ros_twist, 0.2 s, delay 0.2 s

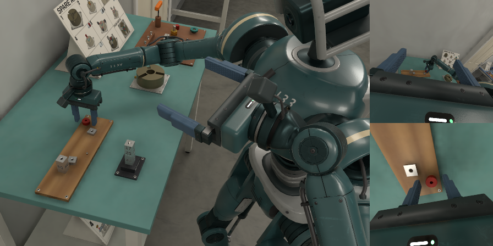R 507 -391 32, 0 1 -100, 86 -50 0, 50. L 348 111 522, 57 -82 -7, -79 -57 23, 110. Base. Camera 512 521 852, -27 -68 -68, -95 29 9

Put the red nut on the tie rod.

right_twist: {linear: {x: 0.000, y: 0.000, z: 0.000}, angular: {x: 0.00, y: 0.00, z: 0.00}}
right_gripper: {position: 0.019}
left_twist: {linear: {x: 0.000, y: 0.000, z: 0.000}, angular: {x: 0.00, y: 0.00, z: 0.00}}
left_gripper: {position: 0.110}
cmd_vel: {linear: {x: 0.000, y: 0.000}, angular: {z: 0.00}}
